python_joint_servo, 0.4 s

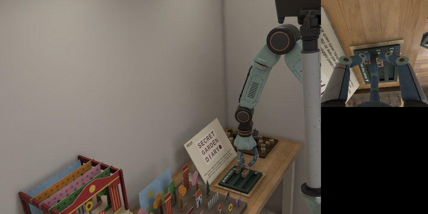R joints -32 28 127 -14 19 -126, 307 205 55, 1 -1 -100, -99 15 -1, 24, tips 0 -21 147, 17 11 146, -17 9 146. Torso joints 287. Base. Camera -822 1017 943, 86 -33 -39, -40 -91 -10
arm.servo_j([-0.563, 0.487, 2.225, -0.251, 0.330, -2.198])
arm.gripper.move(0.024)
arm.move_thumb(0.000, -0.021, 0.147)
arm.move_index(0.017, 0.011, 0.146)
arm.move_middle(-0.017, 0.009, 0.146)
torso.move(0.287)
base.move(0.000, 0.000, 0.000)

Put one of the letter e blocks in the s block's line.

arm.servo_j([-0.326, 0.516, 2.074, -0.115, 0.426, -2.072])
arm.gripper.move(0.026)
arm.move_index(0.018, 0.011, 0.146)
arm.move_middle(-0.017, 0.010, 0.147)
